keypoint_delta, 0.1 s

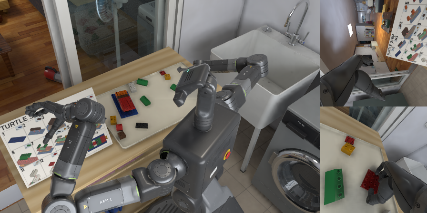R 225 1191 1371, 0 100 0, -8 0 100, 30, tips 16 16 108, 16 78 109, 7 43 68, -10 40 61, -21 40 55. L -370 788 656, -71 62 -33, 52 15 -84, 96, tips 15 12 123, 21 -106 124, 4 -106 125, -13 -107 122, -28 -104 102. Base. Camera 1201, 3 72 70, 100 -4 0

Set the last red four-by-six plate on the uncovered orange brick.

R499496500499500514502500484t501512498i502488497m500500498r500500498l500499499 L500500500500500501500500500 B500500500
